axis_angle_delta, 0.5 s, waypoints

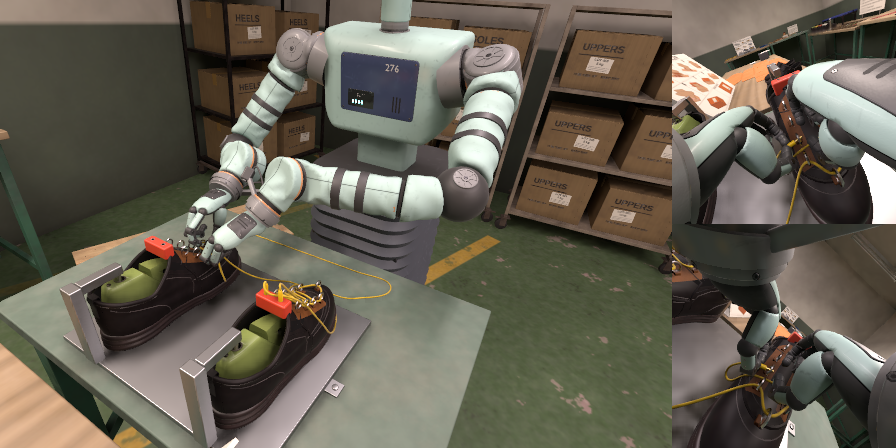R 548 -112 98, 48 15 -86, 87 5 50, 6, tips 14 26 91, 15 53 91, 5 36 62. L 549 -84 81, 10 -46 -88, -99 -7 -8, 0, tips 14 -32 90, 16 -44 92, 6 -38 53. Base. Camera 927 361 491, -76 -41 -50, -50 86 6

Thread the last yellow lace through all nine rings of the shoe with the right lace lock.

right position: 0.3 0.1 -0.6; rotation: 0.13 -0.77 -0.63 0.1; gripper: 0.0; thumb: 0.0 0.5 0.0; index: 0.0 -0.5 0.0; middle: 0.0 0.0 0.0
left position: 0.0 -1.0 0.4; rotation: 0.21 -0.98 0.00 0.1; thumb: 0.2 -1.1 -0.6; index: 0.2 1.1 -0.7; middle: 0.0 0.0 0.0
base: 0.0 0.0 0.0
